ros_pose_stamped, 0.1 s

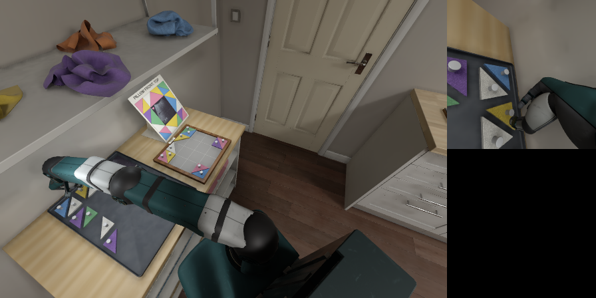R 700 459 51, 24 -25 -94, 45 89 -12, 12, tips 15 28 124, 15 66 125, 6 44 74. Base. Camera 4 130 769, 54 -37 -76, -56 -83 0
pose: {position: {x: 0.7002, y: 0.4586, z: 0.0514}, orientation: {x: 0.217, y: 0.960, z: -0.096, w: 0.147}}
gripper: {position: 0.0117}
thumb: {thumb_x: 0.0153, thumb_y: 0.0280, thumb_z: 0.1241}
index: {index_x: 0.0152, index_y: 0.0656, index_z: 0.1253}
middle: {middle_x: 0.0062, middle_y: 0.0438, middle_z: 0.0740}
base: {forward: 0.0000, left: 0.0000, turn_left: 0.000}

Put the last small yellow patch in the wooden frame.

pose: {position: {x: 0.7002, y: 0.4587, z: 0.0462}, orientation: {x: 0.218, y: 0.960, z: -0.096, w: 0.147}}
gripper: {position: 0.0122}
thumb: {thumb_x: 0.0154, thumb_y: 0.0278, thumb_z: 0.1241}
index: {index_x: 0.0155, index_y: 0.0657, index_z: 0.1251}
middle: {middle_x: 0.0061, middle_y: 0.0441, middle_z: 0.0738}
